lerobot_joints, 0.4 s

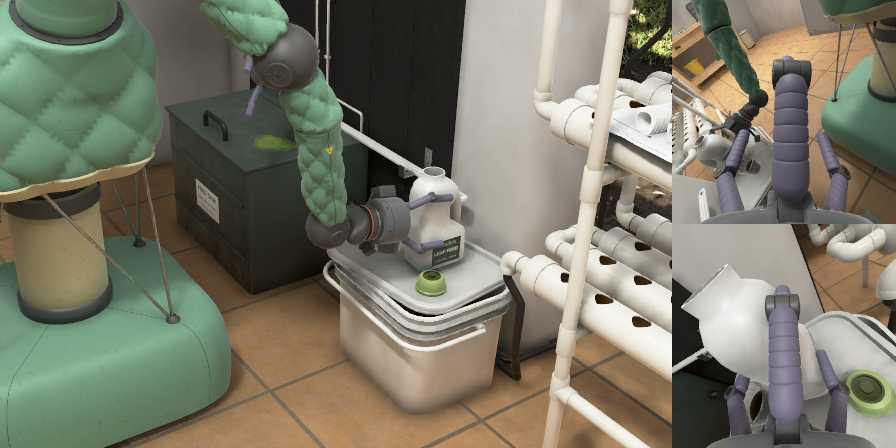R joints 41 97 19 48 -39 -69 -12, 624 -319 353, 98 -2 -17, -2 -100 3, 94. L joints 13 84 16 54 -148 -86 30, 424 -11 528, -60 -78 -17, -80 60 3, 102. Torso joints 27. Camera -378 -1503 1187, 48 73 -49, 84 -54 2
{"right_j1.pos": 41.2, "right_j2.pos": 97.2, "right_j3.pos": 18.8, "right_j4.pos": 48.0, "right_j5.pos": -39.2, "right_j6.pos": -68.8, "right_j7.pos": -12.1, "right_grip.pos": 92, "left_j1.pos": 13.0, "left_j2.pos": 83.8, "left_j3.pos": 16.1, "left_j4.pos": 53.8, "left_j5.pos": -148.2, "left_j6.pos": -86.4, "left_j7.pos": 29.7, "left_grip.pos": 100, "t1.pos": 26.9}

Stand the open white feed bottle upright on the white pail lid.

{"right_j1.pos": 41.4, "right_j2.pos": 98.9, "right_j3.pos": 18.0, "right_j4.pos": 46.5, "right_j5.pos": -39.4, "right_j6.pos": -68.3, "right_j7.pos": -11.7, "right_grip.pos": 83, "left_j1.pos": 13.0, "left_j2.pos": 83.8, "left_j3.pos": 16.1, "left_j4.pos": 53.7, "left_j5.pos": -148.3, "left_j6.pos": -86.4, "left_j7.pos": 29.7, "left_grip.pos": 100, "t1.pos": 27.0}
